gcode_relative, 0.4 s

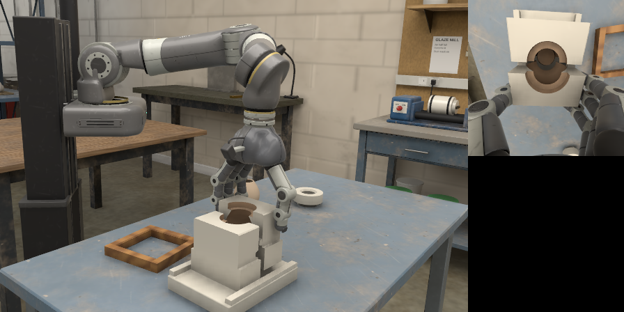R 406 -478 139, -1 1 -100, -65 76 1, 108, tips 0 -67 176, 30 65 178, 0 65 178, -30 45 178. Base. Camera 242 -1331 459, 14 96 -23, 99 -13 3

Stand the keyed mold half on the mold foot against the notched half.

G91 G1 X-0.4 Y-1.2 Z-14.2 A0.0 B0.0 C0.0 S93.2
